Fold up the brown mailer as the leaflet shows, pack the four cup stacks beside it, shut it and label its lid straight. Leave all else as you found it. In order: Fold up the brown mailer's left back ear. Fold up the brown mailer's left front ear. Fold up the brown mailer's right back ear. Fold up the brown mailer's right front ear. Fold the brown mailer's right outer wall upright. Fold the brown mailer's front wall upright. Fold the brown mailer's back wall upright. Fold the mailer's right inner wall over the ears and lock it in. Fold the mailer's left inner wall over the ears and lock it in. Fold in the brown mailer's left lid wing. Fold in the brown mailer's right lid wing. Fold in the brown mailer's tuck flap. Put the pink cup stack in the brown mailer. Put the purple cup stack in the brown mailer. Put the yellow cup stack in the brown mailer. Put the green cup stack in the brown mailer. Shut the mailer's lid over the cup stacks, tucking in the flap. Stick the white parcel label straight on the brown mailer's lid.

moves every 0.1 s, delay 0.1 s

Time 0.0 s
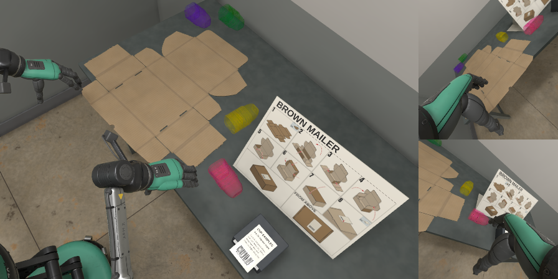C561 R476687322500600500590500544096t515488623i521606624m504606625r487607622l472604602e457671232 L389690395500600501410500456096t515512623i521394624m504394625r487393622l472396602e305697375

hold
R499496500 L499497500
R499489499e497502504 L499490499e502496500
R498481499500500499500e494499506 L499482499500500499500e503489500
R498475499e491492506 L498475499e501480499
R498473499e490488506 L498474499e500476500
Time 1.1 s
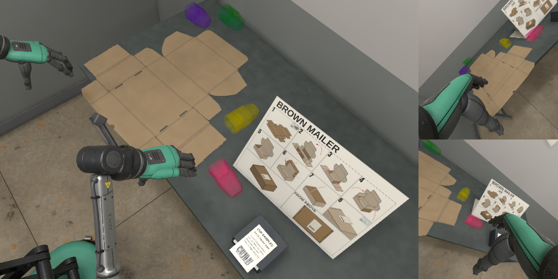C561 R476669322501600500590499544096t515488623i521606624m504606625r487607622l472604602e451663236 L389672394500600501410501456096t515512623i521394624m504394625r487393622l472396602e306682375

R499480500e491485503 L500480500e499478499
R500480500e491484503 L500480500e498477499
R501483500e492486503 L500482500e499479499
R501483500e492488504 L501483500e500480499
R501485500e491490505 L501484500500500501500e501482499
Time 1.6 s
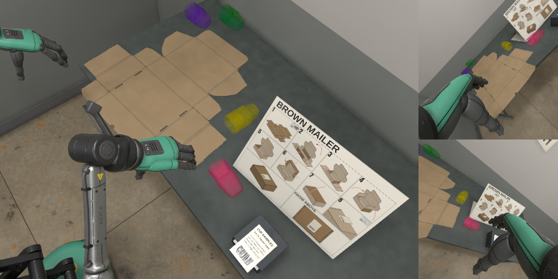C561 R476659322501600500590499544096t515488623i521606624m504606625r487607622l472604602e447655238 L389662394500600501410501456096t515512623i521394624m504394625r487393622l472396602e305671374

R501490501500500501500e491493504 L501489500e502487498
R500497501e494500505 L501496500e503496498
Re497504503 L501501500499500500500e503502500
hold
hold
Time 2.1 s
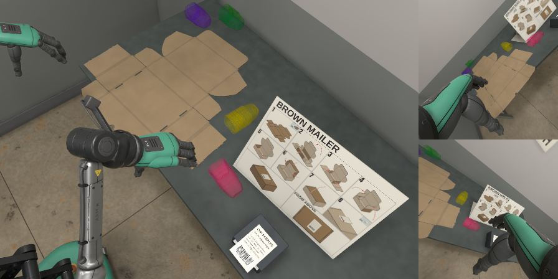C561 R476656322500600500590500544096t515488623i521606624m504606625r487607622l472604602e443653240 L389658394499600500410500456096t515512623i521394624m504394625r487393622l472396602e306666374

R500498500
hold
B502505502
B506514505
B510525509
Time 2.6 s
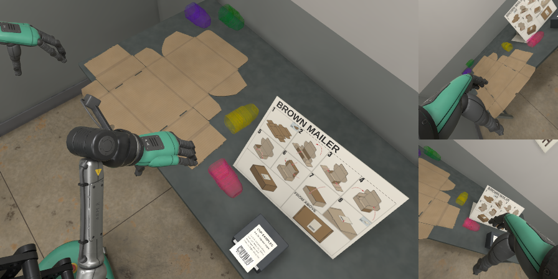C561 R476656323500600501590500544096t515488623i521606624m504606625r487607622l472604602e443653241 L389658395499600501410500455096t515512623i521394624m504394625r487393622l472396602e306666374

B514534512
B518543515
B521551518
B523557520
B524561522
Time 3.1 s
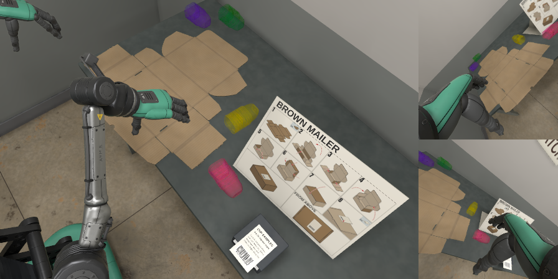C561 R471656353500600500587500549096t515488623i521606624m504606625r487607622l472604602e442653266 L379658421499600501413500451096t515512623i521394624m504394625r487393622l472396602e298666393

B525564523
B525565523
B525564522
B525561522
B523557521
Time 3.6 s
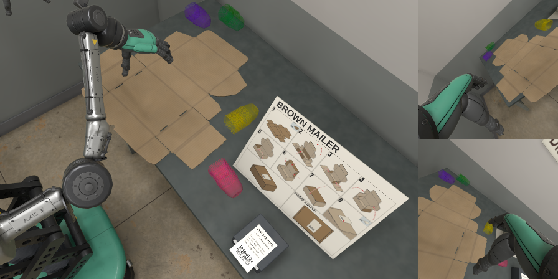C561 R458656400500600500583500556096t515488623i521606624m504606625r487607622l472604602e437653309 L362658459499600500417500444096t515512623i521394624m504394625r487393622l472396602e284666424

B521551519
B518544516
B515536513
B511527509
B507517505
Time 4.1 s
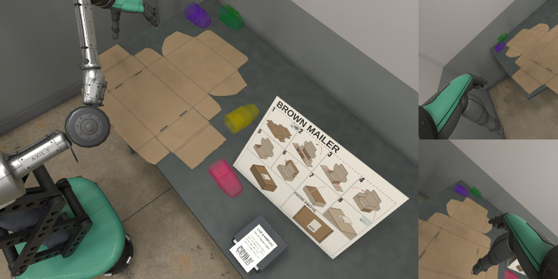C561 R447656432500600500579500561096t515488623i521606624m504606625r487607622l472604602e431653343 L347659486500600500421500439096t515512623i521394624m504394625r487393622l472396602e270666447

L501497496
hold
hold
hold
hold
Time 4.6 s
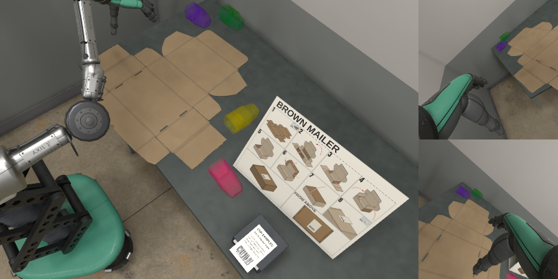C561 R446656434500600500579500561096t515488623i521606624m504606625r487607622l472604602e430653348 L346658487499600501421500439096t515512623i521394624m504394625r487393622l472396602e268666451

hold
hold
hold
hold
hold
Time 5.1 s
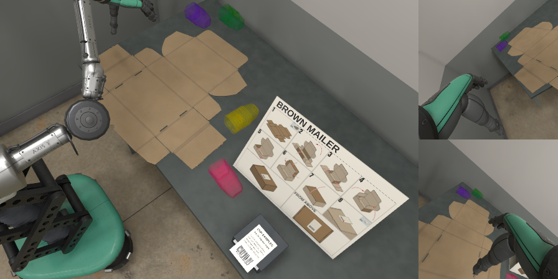C561 R446656435500600500579500561096t515488623i521606624m504606625r487607622l472604602e430653348 L346658488499600500421500438096t515512623i521394624m504394625r487393622l472396602e268666451

hold
Lt507496501i500497499m500499500
Lt537473501i501491496m500491499r500496499
Lt558443487i503475486m500478495r498487495l497496497
Lt552417467i505469479m500461482r496472485l494491493
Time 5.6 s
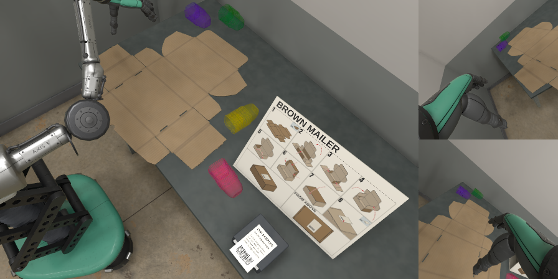C561 R446656435500600500579500561096t515488623i521606624m504606625r487607622l472604602e430653348 L346658488499600500421500438096t537500625i521390622m504389625r487391621l472396602e268666451

Lt513411453i505469475m500464479r496469480l490484486
Lt487436463m500480487l491484485
Li501494493m500491492r498488488l493487486
Lt486489495m501496496l497494493
Lt491495498i500499499r499497497l498496495
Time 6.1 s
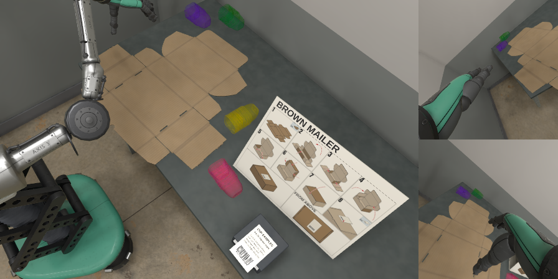C561 R446656435500600500579500561096t515488623i521606624m504606625r487607622l472604602e430653348 L346658488499600500421500438032t562400577i527358599m504349605r483357599l461380589e268666451

R500509497500498500500e505504493 L507511497500502499500i500499499r500499499l499498497
R500524492500495500500e513510481 L517527494501506498500i500499499m500499499
R501536489500494500500e518513472 L525540491501509498500t500499499i500499498l499498497
R501539488500493500500e515518473 L528543490501510498500
R501539488500493500500e510523476 L528542490501509497500i500499499l500498497
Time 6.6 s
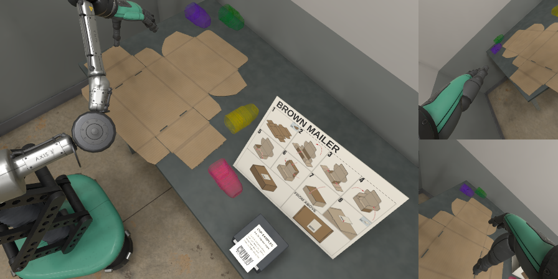C561 R446667432501600500575500566096t515488623i521606624m504606625r487607622l472604602e434656341 L353670485502600501416502446029t556396575i526358599m505346602r482355597l460379588e269672449

R500538488500493500500 L527542491501509497500i500500499l500498497
R499538489500493500500 L526543491501510497500
R500538489500493501500e502528480 L526543491501510497500i500499498
R501538488500493501500 L527542491501509497500
R501538488501493500500 L527542490501509497500
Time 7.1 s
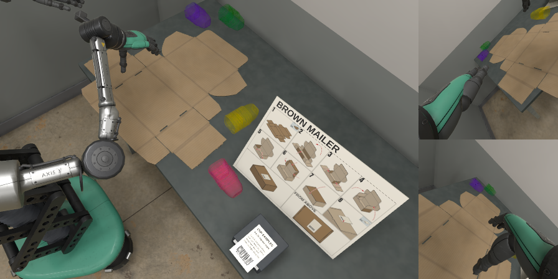C561 R446687426500600500566500575096t515488623i521606624m504606625r487607622l472604602e438669330 L367692481507600502408507462029t556396574i526358598m505346602r482355597l461379588e271683445

R500537489501493500500 L527542490501509497500i500499499
R500538489500493500500 L526543490501509497500
R500538489500493500500 L526542491501509497500
R500539488500493500500 L527542491501509497500
R500538488500493500500 L527542491501510497500
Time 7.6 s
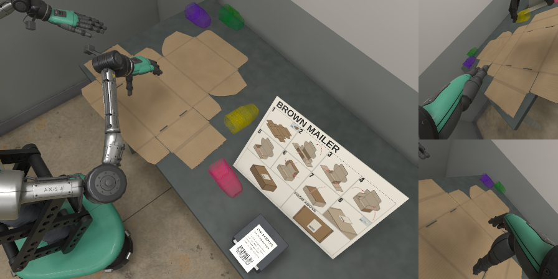C561 R446707420501600501555499583096t515488623i521606624m504606625r487607622l472604602e437680318 L382714476511599501403511478030t556396574i527357597m505346602r482355597l461379588e276691443

R500538488500494500500 L527542491501510497500
R500538489500494500500e497510481 L526542491501509497500
R500539489500493500500e497508481 L526542490501509497500
R500528491501494500500 L520531493501507497500
R500513495 L510514496
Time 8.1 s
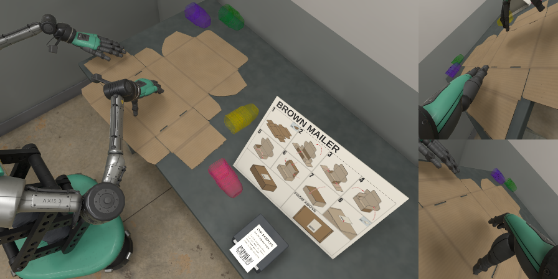C561 R446727414501600501545499590096t515488623i521606624m504606625r487607622l472604602e436686308 L396736471516599500401516495030t556396574i527357597m505346602r482355597l461379588e286700439

R500502499 L501503499
hold
hold
hold
R498511500 L499511499
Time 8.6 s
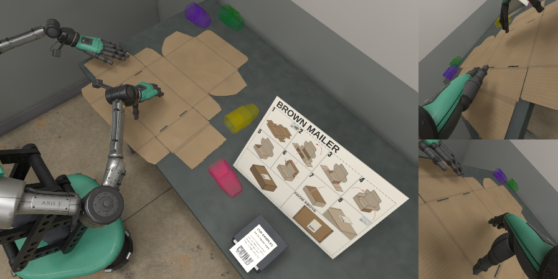C561 R446729414501600501543498590096t515488623i521606624m504606625r487607622l472604602e435687306 L397738470518598500402518496030t556396574i527357597m505346602r482355597l461379588e288701438

R496521500 L497521498501500500500
R496523499499500500500 L497522498
R498517499 L499515500
R500513500 L500512500
R500511500 L500511499
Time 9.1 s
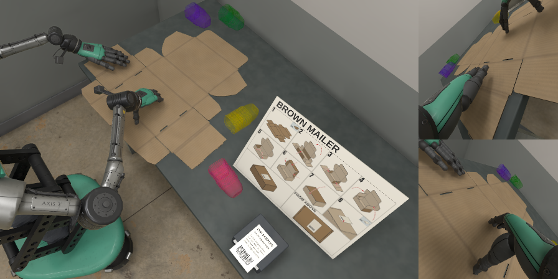C561 R445738414501600501543499590096t515488623i521606624m504606625r487607622l472604602e433690306 L396747470518598501402518496030t556396574i527357597m505346602r482355597l461379588e288703436

R500506500 L500506499
hold
hold
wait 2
R499502500 L499501500
R499504500 L499503500
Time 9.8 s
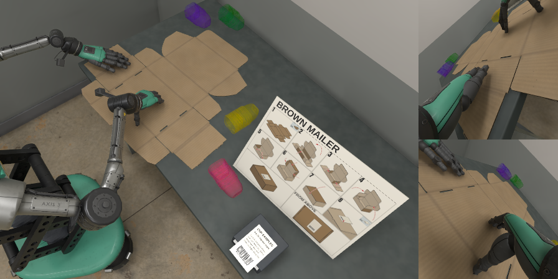C561 R445740414501600501544498590096t515488623i521606624m504606625r487607622l472604602e432691306 L396749470518598501402518496030t556396574i527357597m505346602r482355597l461379588e288704435

L498505500
R500505500 L498506500
L499505500500500501500
Rm501501501 L500504500m500503503
Lm500504504
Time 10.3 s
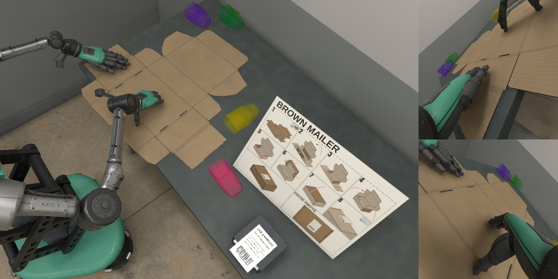C561 R445740414501600502544498590096t515487623i521606624m504606625r487607622l472604602e432691306 L396750470518598501402518496031t556396574i527356596m504344599r482355597l461379588e288704435

Lm500504505r500501501
Lm500503504
Rm501501501 L499503501i500501502r500501502
L499504501m500505506
R496506497498501501500 L497505499m500506507
R489506492498502501500t501501500 L492505496499502502500i500503503r500501501
R482506487498503501500m501500500 L487505493499503502500i501504504m500507508r500502502
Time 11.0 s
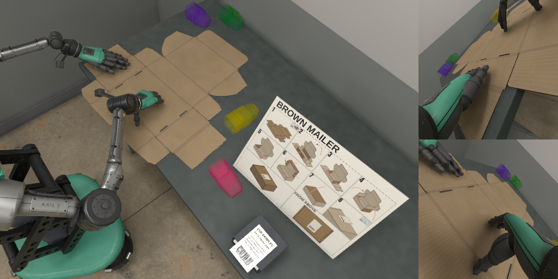C561 R444740413502600502544497590096t515488623i521606624m504607626r487607622l472604602e432692306 L395751469519598502402519496032t556396574i526355596m504344599r482354597l461379588e287704435

R477506483498503501500 L484504490499504502500m501507509
R475506481499504501500t504497500m501496501 L484504489500505503500i501501501m501508509
R475506481499504501500 L484504488500505503500i501501501m501507508
R476506481499504501500t504497500m501495501 L485504488499505503500m501508509
R475506482499504501500m500494501 L484503489499505503500m502508508
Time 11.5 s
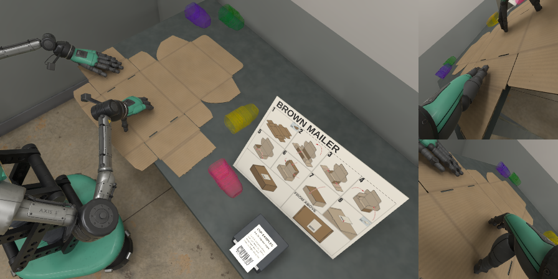C561 R434740406502600502550497587096t514490623i521606624m505610625r487607622l472604602e430694299 L389751465520598501402520502031t556396574i527356597m503345600r482355597l461379588e280702434

R480506485499504502500t504497499 L487503491
R489506491t503497499m500494501 Li501501501m502508508
Rm499493501 L498504498m502508508
R499506498498500501500t504498499 Lm502508508
Rt504498499m499492502 Lr501500500
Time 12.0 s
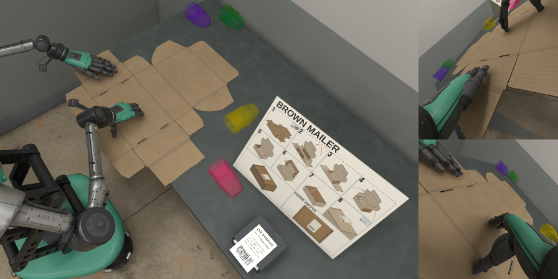C561 R427740401502600503553497584096t516487623i521606624m505609624r487607622l472604602e428696295 L384750462520598499402520506030t556396574i527357597m504346601r482356598l461379588e275700433

Rm499492502 L499499499500501503500
Rt502499500 L499489499i499500500m502508509
Rt501500500m499491502 L503481509498501505500m502508509
R500505498t500502500 L509479527496501509500m502505505r499500499
Rt502502500m499490502 L515479542495500512500i500499499m499496496
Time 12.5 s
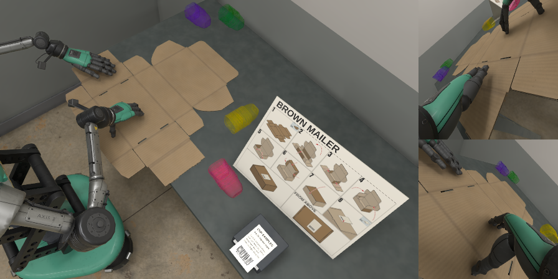C561 R426740401502600503553496585096t518486622i521606624m505609624r487607622l472604602e428696295 L384747463517599498402517507026t556396574i527357598m506353609r483356598l461379588e276698435

Rt500503501 L517479547494500514500m499493493
Rt500504501m499490502 L516481545494500513500m498493493r500499500
Rt500505501 L515483542494500512500
Rt501505501 L512494530496500509500
Rm499494502 L507510514
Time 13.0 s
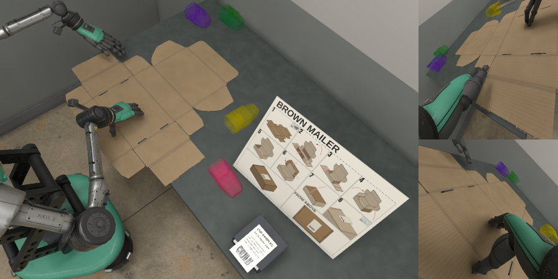C561 R426740401502600503553496585096t518489623i521606624m504604625r487607622l472604602e428696295 L390737485494599488400494506030t556396574i527356597m504347603r482355597l461379588e301693448

R500506498499501500500t499502500 L502517503
R499506497501501497500t498502500m499496502 L501511500
R498507497504500494500m499497502
R499507497505500492500m499497501
R499507496505500492500m499498501
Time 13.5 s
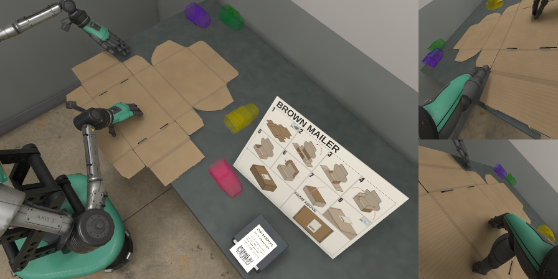C561 R426740401507600507553491584096t517490622i521606624m503603626r487607622l472604602e427697293 L392741488490599486401491507030t556396574i527356597m504347602r482355598l461379588e308692449

R500508496506500492500t498502500m500499500
R500508497505500494500m500499500 L504500496
Rm500500499 L509500489
L514500484
Rm501500500 L516501483
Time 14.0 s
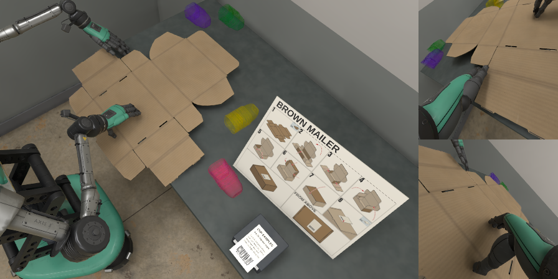C561 R425740400518597515551477583096t517491622i521606624m503604626r487607622l472604602e425699290 L394741486490599487401491507030t556396574i527356597m504347602r482355598l461379588e308693448

Rt498501500 L516500483
Rm501501500 L516500481
R501506499500500500500m501500500 L513500484i504500499
Rm502500500 L508500492i504500499
R502506500498500502500
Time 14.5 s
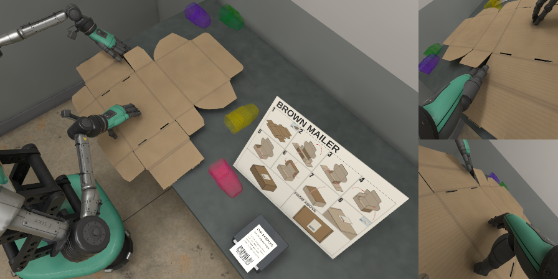C561 R426740400519597515551477583096t515491622i521606624m503606625r487607622l472604602e425699290 L401741478490599486401491506029t556396574i525357597m504347602r482355598l461379588e310695447

R502506501496500505500 Li503501501
R503506501494500507500m502499501 L500500501
R503505501493499508500 Li500500501
R503505501493499509500t501501501 Li500500501
R502506501493500509500e507495509 Li499499500
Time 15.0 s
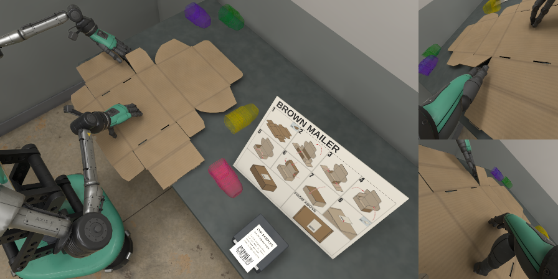C561 R426740400510599508553488584096t515491622i521606624m504606625r487607622l472604602e427698292 L401741477490599487401491506029t556396574i528358598m504347602r482355598l461379588e310695447

R502506501493500509500 Li500498498
R502506500493499508500 Li499498498
R501507500494499507500 Ll499498497
R500508500495500505500t500498501
Rt500497500m501501502 Li500501500
